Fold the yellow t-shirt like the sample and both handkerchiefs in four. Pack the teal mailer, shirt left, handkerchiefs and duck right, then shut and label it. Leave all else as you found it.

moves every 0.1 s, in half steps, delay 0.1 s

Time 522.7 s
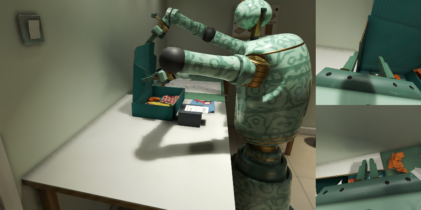C521 R482534579431571517524500597009e579522602 L483571520411529534536501593056e513533435

L506498511500502500500
L505498514500504500500
L504498512
L504498512
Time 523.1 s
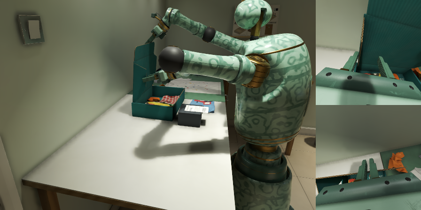C521 R482534579431571517524500597009e579522602 L483571522411529536538501593056e512533437

L504498512500502500500
L502498513498504501500
L502500513
L501498514500502500500
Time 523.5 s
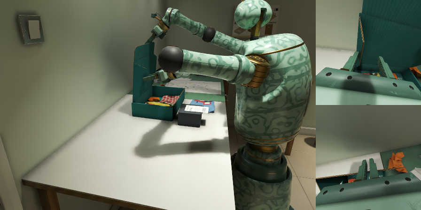C521 R482534578431571517524500597009e579522602 L484571525412529537539502592056e512533439

L501498514500504500500
L500498513e500490507
L498498511
L498498511
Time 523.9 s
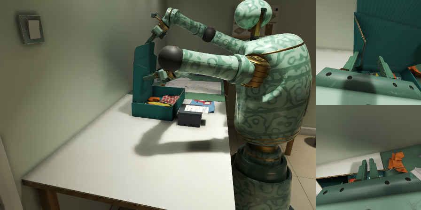C521 R482534578431571517524500597009e579522602 L484571527412529538540502591056e512532441

L498500511
L497500512
L497500512
L497500512
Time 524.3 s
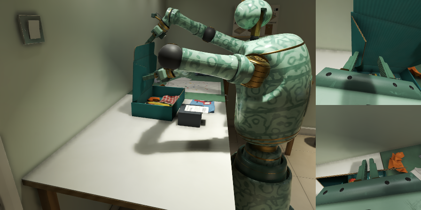C521 R482534578431571517524500597009e579522602 L483571530412529538540502591056e512532443

L496498511
L494498512
L494498512
L494498512
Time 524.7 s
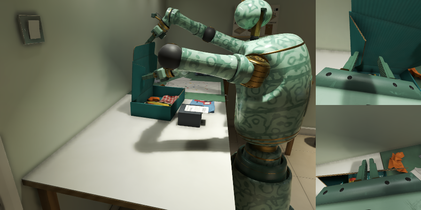C521 R482534579431571517524500597009e579522602 L482571532412529538540502592056e512532445

L493498510
L492498509
L493498508
L492498509
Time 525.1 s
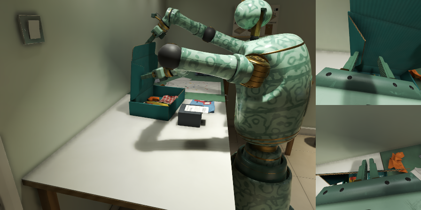C521 R482534579431571517524500597009e579522602 L480570534412529538540502591056e512532446

L492498509
L493498508
L496498505
L495498504
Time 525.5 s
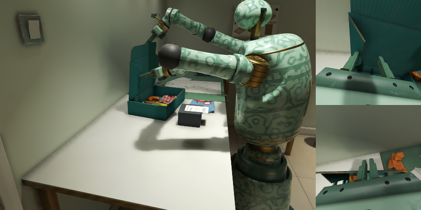C521 R482534579431571517524500597009e579522602 L478570535412529538540502591056e512532447

hold
hold
L501500502
hold
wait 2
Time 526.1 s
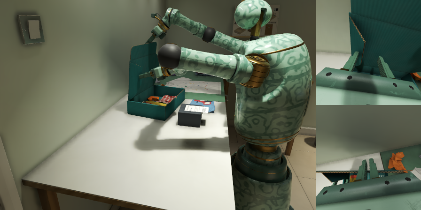C521 R482534579431571517524500597009e579522602 L478570536412529538540502591056e512532447

L502500499
L502500496500500497500
L501500492499500496500
L500498487500502493500
L501498484498502491500
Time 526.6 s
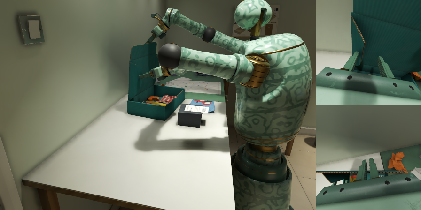C521 R482534579431571517524500597009e579522602 L478570534413532538541501591056e512531445

L500498480497502490500
L501498482495502486500
L502494479494500485500
L501492482492500483500
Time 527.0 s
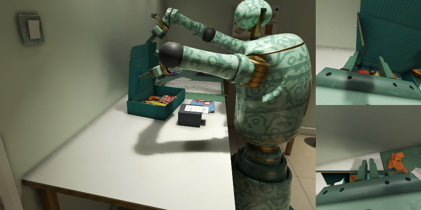C521 R482534579431571517524500597009e579522602 L478570530417541538541500591056e513529440

L500490483492502483500
L495492484491504484500
L492492483492504486500
L486492485492506486500
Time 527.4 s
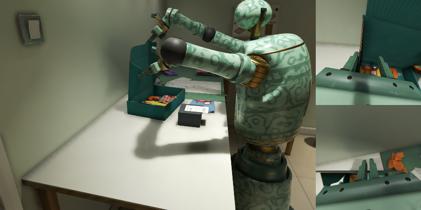C521 R482534579431571517524500597009e579522602 L477568526424554536543500590056e514525435

L482490486492506486500
L482492486492506486500
Re500500500 L486492485492508486495e508486484
L489490486492510486500
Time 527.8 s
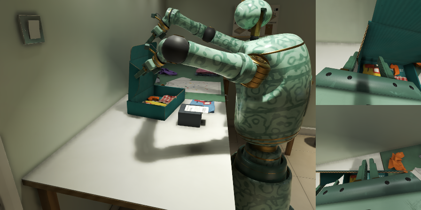C521 R482534579431571517524500597009e579522602 L473567524431563536548501588051e516523432

L491490484492510486496
L494494485490510487500
L495494486492508489500
L496494488493506490500
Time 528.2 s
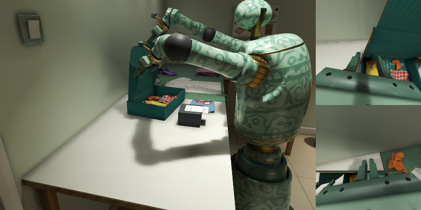C521 R482534579431571517524500597009e579522602 L471565520441572537554502584047e517522429

L498494491494506492497
L498496494496504495500
L500498497498502497500
hold
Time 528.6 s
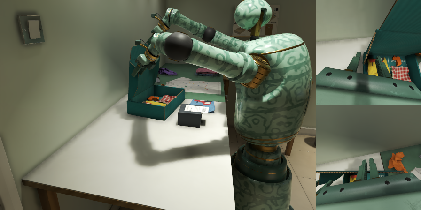C521 R482534579431571517524500597009e579522602 L471565519444575536556502583044e517521428

L500498500
hold
hold
L501500494500510500482
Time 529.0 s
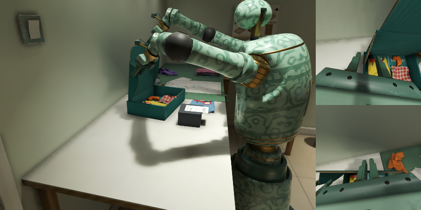C521 R482534579431571517524500597009e579522602 L471565519444575536556502583044e517521429

L500500493498516501466
L498498494498514501500
L499498498498508501500
hold
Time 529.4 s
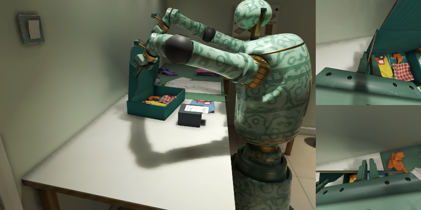C521 R482534578431571517524500597009e579522602 L470565518447575540564504577010e517523426

hold
L502498499500500500490
hold
hold
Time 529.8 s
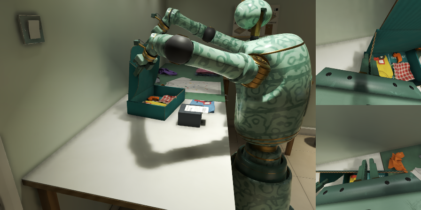C521 R482534578431571517524500597009e579522602 L470565518447575540564504577002e517523426

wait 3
L503498498
L506498495500498500500
L508498494
L510498493500496500500
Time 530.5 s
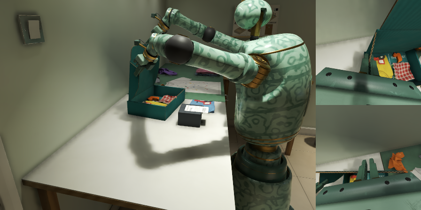C521 R482534578431571517524500597009e579522602 L472565517447575540563504577002e518523425

L511498492500494500500
L513498490500494500500
L514498489500494500500
L514498489500494500500
